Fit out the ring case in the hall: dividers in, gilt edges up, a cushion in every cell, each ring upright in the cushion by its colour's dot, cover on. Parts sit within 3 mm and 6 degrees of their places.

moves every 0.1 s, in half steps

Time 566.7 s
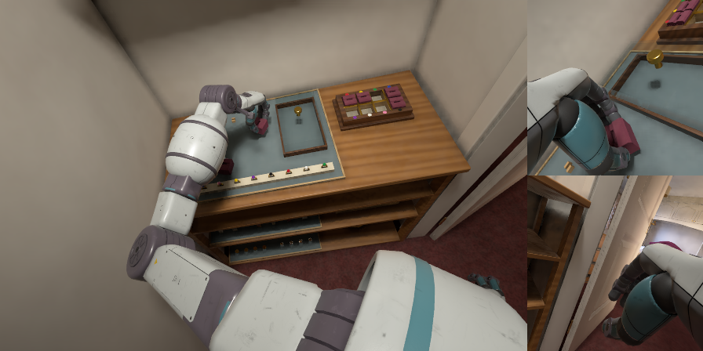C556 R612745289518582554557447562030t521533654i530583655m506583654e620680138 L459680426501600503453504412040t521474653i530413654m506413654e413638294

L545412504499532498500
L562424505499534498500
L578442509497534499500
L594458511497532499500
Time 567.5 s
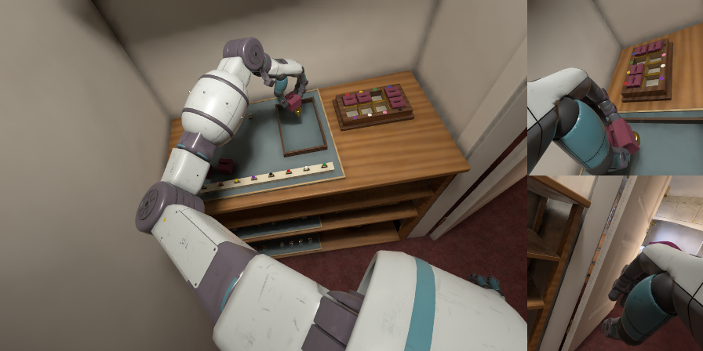C556 R612745289518582554557447562030t521533654i530583655m506583654e620680138 L493660429503600501420503440040t521474653i529414655m505414655e422628316

L608504511502524499500
L608508511501524497500
L605512510499526498500
L603516509500526500500
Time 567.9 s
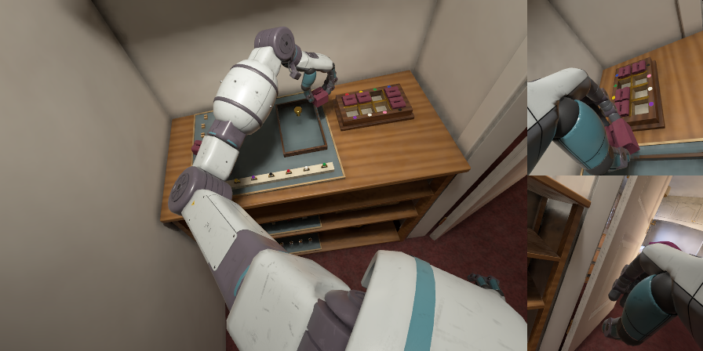C556 R612745289518582554557447562030t521533654i530583655m506583654e620680138 L516661431503600501410503456040t521474653i529414655m505414655e437633327

L603522509502528499500
L603526509502530499500
L600534508499530498500
L598538509500528500500
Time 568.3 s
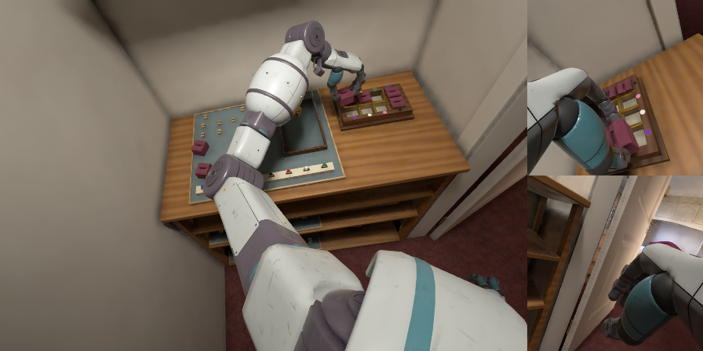C556 R612745289518582554557447562030t521533654i530583655m506583654e620680138 L538667433504600500403504476040t521474653i529414655m505414655e455637336

L594542509500526500500
L587540507502524499500
L562536505502516499500
L534530502
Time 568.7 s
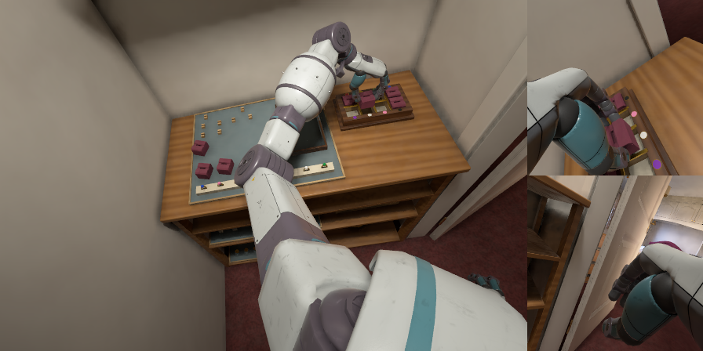C556 R612745289518582554557447562030t521533654i530583655m506583654e620680138 L555676434504600499400504493040t521474653i529414655m505414655e472639342

L512518501
L500506500500500500500
L498498501
L500500500
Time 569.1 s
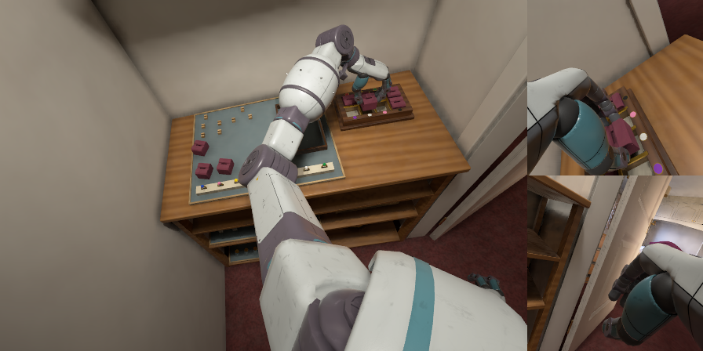C556 R612745289518582554557447562030t521533654i530583655m506583654e620680138 L557678434504600499400504493040t521474653i529414655m505414655e473640342

hold
hold
L500502500
L500506500497504499500
